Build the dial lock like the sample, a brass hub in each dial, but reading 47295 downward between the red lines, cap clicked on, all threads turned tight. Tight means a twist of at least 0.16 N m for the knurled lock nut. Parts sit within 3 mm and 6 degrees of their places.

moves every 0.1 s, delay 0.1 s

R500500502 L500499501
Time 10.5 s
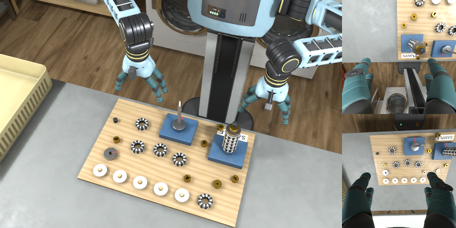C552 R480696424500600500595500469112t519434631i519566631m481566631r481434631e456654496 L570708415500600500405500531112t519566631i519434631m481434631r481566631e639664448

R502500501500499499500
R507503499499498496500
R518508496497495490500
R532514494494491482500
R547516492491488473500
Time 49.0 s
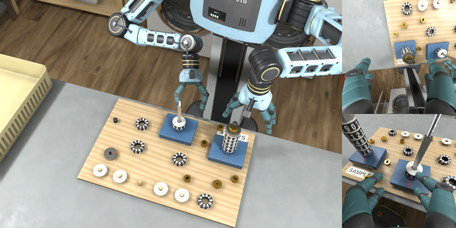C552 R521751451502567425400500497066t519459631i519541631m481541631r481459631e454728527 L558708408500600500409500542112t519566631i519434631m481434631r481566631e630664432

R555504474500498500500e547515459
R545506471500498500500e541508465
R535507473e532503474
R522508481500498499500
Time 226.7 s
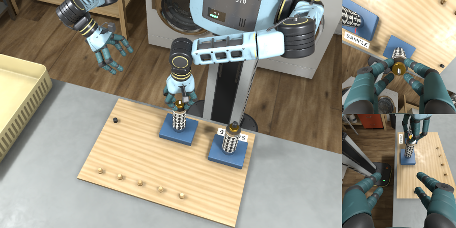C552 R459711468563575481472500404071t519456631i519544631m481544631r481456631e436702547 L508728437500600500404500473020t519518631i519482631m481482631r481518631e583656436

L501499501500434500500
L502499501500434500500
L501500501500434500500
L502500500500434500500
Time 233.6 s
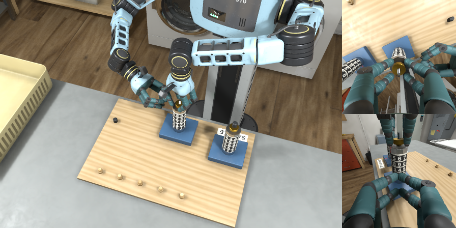C552 R494748450571531437434500425000t519491628i519505627m481506628r481493628e454728561 L508728437500600500419500559020t518518631i519482631m481482631r481519631e584660435

R513517496497504497500i500505502 L502499500500434500500
R509514498498503498500m500502501r500498501 L501499500500434500500e496488507
R505512499 L502500500500433500500
R502511500 L501499501500434500500
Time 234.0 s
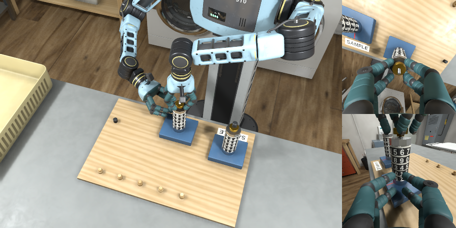C552 R498754448569525432430500429012t519485631i519514631m481514631r481486630e460734562 L508728437500600500401500484020t518518631i519482631m481482631r481519631e583656436

R501509500 L501499501500434500500
R501507500 L501499501500434500500
R501505500500500500500 L502500500500434500500
R501503501 L502500501500434500500e495486511
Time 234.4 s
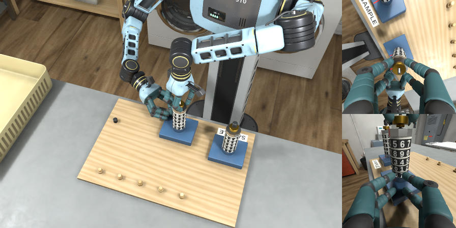C552 R499758448568524431429500430012t519485631i519514631m481515631r481486631e462735562 L508728437500600500443500418020t518518631i519482631m481482631r481519631e582652439

R501502501 L502499500500434500500
L501499500500433500500
L501499500500433500500
L501500500500434500500
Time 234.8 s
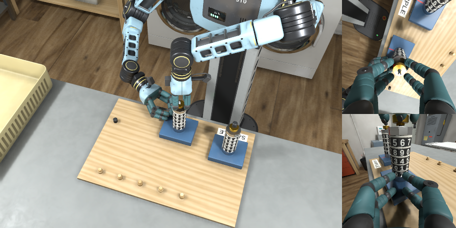C552 R499758448568524431429500430012t519485631i519514631m481515631r481486631e462736562 L508728437500600500518500402020t518518631i519482631m481482631r481519631e580647442

Rr500499500 L501499500500434500500
L501499500500438500500
L501499500500456500500
Rr500499501 L501500500500477500500
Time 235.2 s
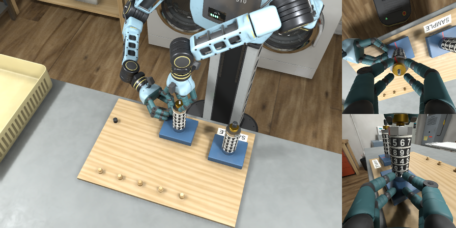C552 R499758448568524431429500430012t519485631i519514631m481515631r481486631e462736562 L508728437500600500583500444020t518518631i519482631m481482631r481519631e578643447

hold
hold
hold
Lt500495500i500505500m500505500r500495500
hold
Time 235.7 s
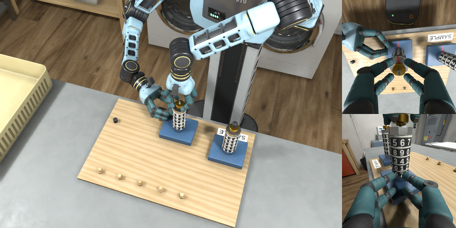C552 R499758448568524431429500430012t519485631i519514631m481515631r481486631e462736562 L508728437500600500592500461020t518518631i519482631m481482631r481519631e577642448

Rr500498500 L501499500500501501500t500494500m500505500r500495500
L501499500500505501500t500494500i500505500m500505500r500495500
L501499501500522500500t500494500i500505500m500505500r500495500
Rr500498501 L502500501500542500500t500494500m500505500r500495500
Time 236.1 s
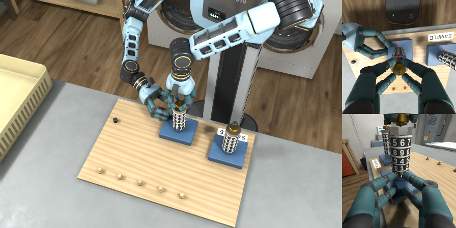C552 R499758448568524431429500430012t519485631i519514631m481515631r481486631e462736562 L508728437500600500592500460009t518512631i519487631m481487631r481513631e578642448

L501500501500557500500t500494500i500505500m500505500r500495500
L501500501500563500500i500505500m500505500r500497500
L501500501500564500500t500498499i500501499m500502499r500498499
L502500501500564500500t500495497i500506497m500506497r500492497
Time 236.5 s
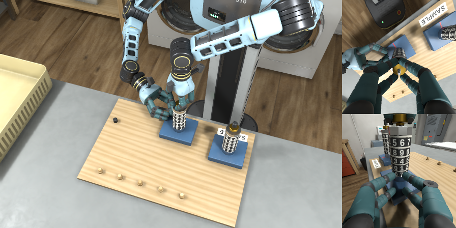C552 R499758448568524431429500430012t519485631i519514631m481514631r481486631e462736562 L508728437500600500555500416000t519507632i519491631m481491632r481510632e580645444

L501500501500564500500t500491495i500511494m500511494r500487494e504512490
L501500500500565500500t499489495i500514493m500514493r500484492
L502499500500565500500
L502499501500564500500t499491496
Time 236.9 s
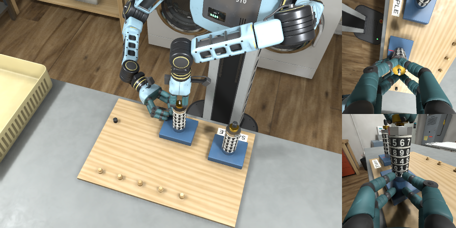C552 R499758448568524431429500430012t519485631i519514631m481514631r481486631e462736562 L508729437500600500481500402000t519505631i519492630m481494630r481508631e581650440

L501499501500564500500
L501499501500564501500
L501499501500565501500e502510494
L501499501500565501500
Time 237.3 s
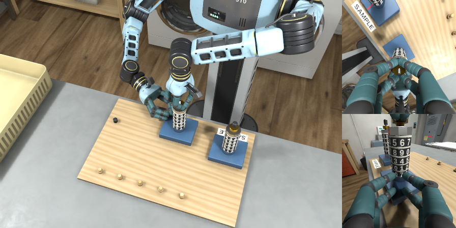C552 R499758448568524431429500430012t519485631i519514631m481514631r481486631e462736562 L508729437500600500418500443000t519504631i519492630m481495630r481508631e583654437

Rm500500499 L501499501500565500500
L501499501500564500500
L501499501500564500500
L501499501500564500500
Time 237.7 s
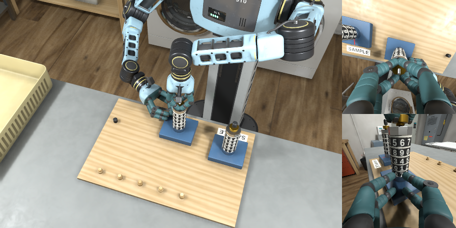C552 R499758448568524431429500429012t519485631i519514631m481515631r481486631e462735562 L508729437500600500401500517000t519504631i519492630m481495630r481507630e583658435

L501499501500564501500
L501499501500564501500e502507497
Rm500499501r500497501 L501499501500565500500
L501499501500565500500
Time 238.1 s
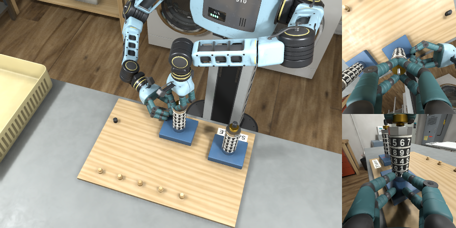C552 R499758448569524431429500429012t519485631i519514631m481515630r481486631e462735562 L508729437500600500440500580000t519504630i519492630m481495630r481507630e584662434

L501499501500565500500
L501499501500562500500
L501499501500552500500
L501499501500539500500
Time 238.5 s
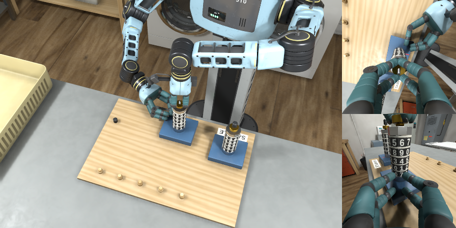C552 R499758448568524431429500430012t519485631i519514631m481514631r481485631e462735562 L508729437500600500513500599000t519504630i519492630m481495630r481507630e584664433

Rm500501500 L501499501500530500500
L501499501500527500500
Rr500498500 L501499501500527500500
L501499501500525500500e499501500
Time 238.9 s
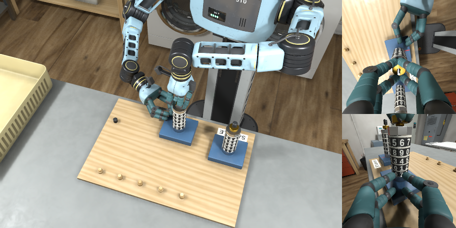C552 R499758448568524431429500430012t519485631i519514631m481514631r481485631e462735562 L508729437500600500553500585000t520503630i519491631m481496629r481507630e585666432

L501499501500520500500
R501499501 L501499501500494500500
hold
hold
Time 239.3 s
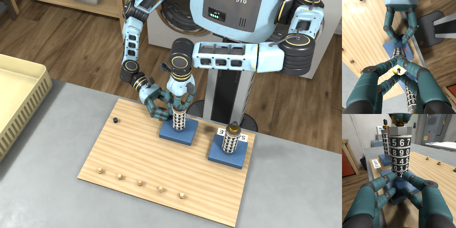C552 R499758448568524431429500430012t519485631i519514631m481514631r481485631e462735562 L509729437500600500569500572000t520502630i519491631m481496629r481508630e585666432

Lt499497498
Rr500499501
R501500501 L502499501500503500500r500487494
Rm500501501 L502499501500509500500
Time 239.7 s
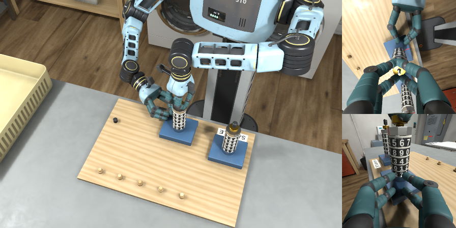C552 R499758448568524431429500430012t519485631i519514631m481514631r481484631e462735562 L508729437500600500561500579000t519500628i519493630m481496629r481507630e585666432

L502500501500514500500
Rr500500501 L502500501500517500500
Rm500501500r500501500 L501500501500517500500
L501499501500499500500
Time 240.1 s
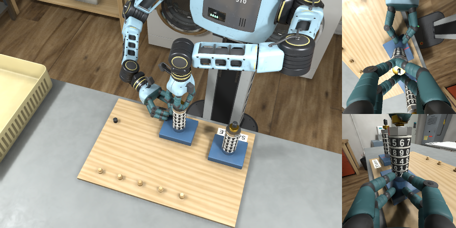C552 R499758448568524431429500430012t519485631i519514631m481514632r481485632e462735562 L508729437500600500571500570000t520498627i519491631m481497629r481508631e585667432

hold
hold
hold
hold
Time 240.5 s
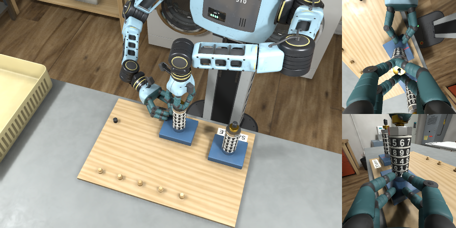C552 R499758448568524431429500430012t519485631i519514631m481515631r481485632e462735562 L508729437500600500570500571000t520498627i519492631m481497629r481509631e585667432

R501493501t500498500i500503500m500503500r500498499
R498487500501500502500t500486500i500515500m500517499r500484499 L502499500t499505501i500507496m500502498r500492496
R487480499505499505500t500486500m500517499r500483499 L505496498500500501500t499524505i500487501m500482503r500512501
R474478498508498508500m500512500r500488500 L509492494501499501500t499538505i500469501m500463503r500531501
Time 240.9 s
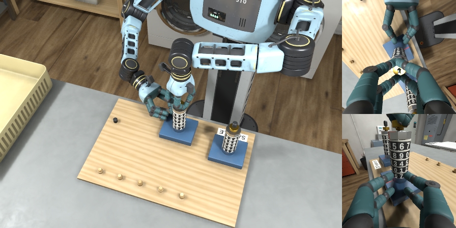C552 R498756448568526431429500430026t519478631i519521631m481522631r481479631e461735562 L508729437500600500570500571000t520500627i519491630m481497629r481509631e585667432

R459480498512498512500m500504500r500496500 L517485488502495503500t499542503i500465500m500459502r500534500
R448485496514498514500 L526481482505492505500t499532499m500469499
R441490496515498516500m500499500 L537476477507488508500t499514499i500486499m500485499
R438495496516497516500 L545475474508486509500t499504499
